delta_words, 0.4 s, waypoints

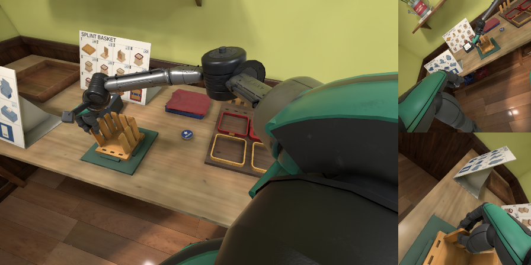R -360 448 410, -1 100 2, -95 -2 32, 3, tips 15 37 124, 24 54 126, 6 55 125, -10 43 56, -22 42 51. L -561 77 -156, -1 100 -1, -9 -1 -100, 96, tips 15 12 123, 21 -106 124, 4 -106 125, -13 -107 122, -28 -104 102. Base. Head -44 45. Camera 564, 3 73 68, 100 -4 0

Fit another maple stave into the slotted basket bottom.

R down 1 open 2t500499500i500501500m500501500r500500500l501499501 L right 0 B500500500
